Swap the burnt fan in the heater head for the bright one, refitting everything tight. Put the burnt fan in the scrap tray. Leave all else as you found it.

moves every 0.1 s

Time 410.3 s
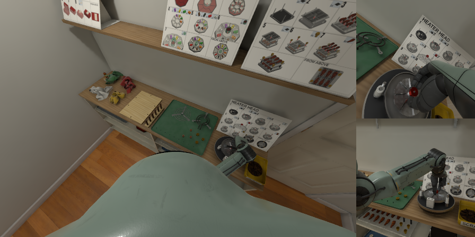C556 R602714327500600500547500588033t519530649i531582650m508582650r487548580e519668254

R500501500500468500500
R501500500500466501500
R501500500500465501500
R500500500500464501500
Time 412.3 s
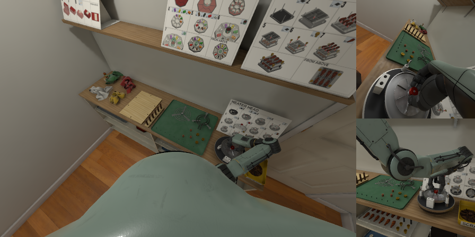C556 R603714327500600500432500573023t519534649i531575650m508575650r487549580e551653269

R499500500500502500500i500496500m501500500
R500500500500510500500t501505499i499499499m500499499
R500500499500519500500t501511498i499498499m500497498r500500497
R500500499500528500500t501516496i499496498m499494497r500500496
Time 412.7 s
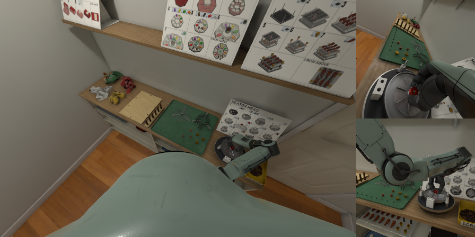C556 R602714327500600500448500586020t519535648i530574649m508575649r487549578e547656266

R500500500500534500500i499495499
R499500500501536500500t501513497i499494499m499493498r500500497
R499500500501536499500r500500497
R500500500500536499500t502512497i499495498m500493498r500500497
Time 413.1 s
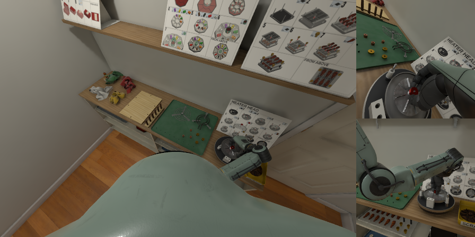C556 R603714327500600500500500600019t518536648i531573650m507574650r487549574e533663259

R500500500500536499500r500501497
R500500500500535499500r500501497
R500500500500533499500
R500500500500531499500r500501497
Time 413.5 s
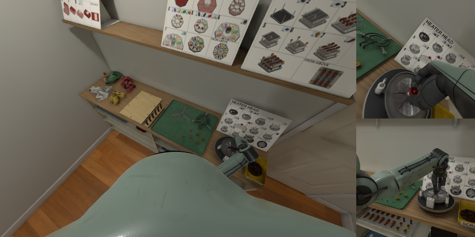C556 R603714327500600500550500586019t519536648i531574649m508574650r487550570e520667254

R500500500500529500500
R500500501500529500500
R500500500500529499500r500501498
R500500500500528499500
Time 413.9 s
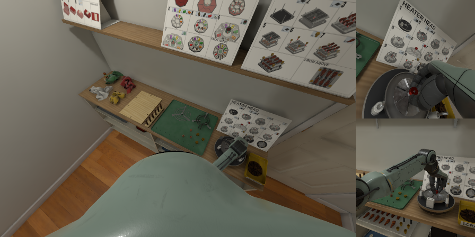C556 R603714327500600500582500557019t519536648i531574649m508574649r487551568e514668253

R500500500500528500500
R500500500500529500500
R500500500500530500500
R500500500500531500500
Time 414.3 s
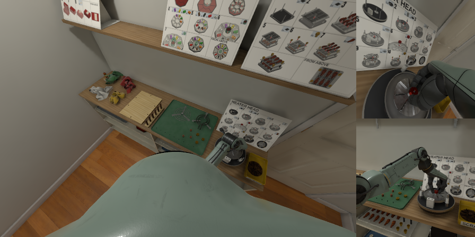C556 R602714327500600501599500515019t519536648i531574649m508574649r487551567e514668255

R500500501499532500500
R500500501499534500500
R500500500500536500500
R500500500500536501500
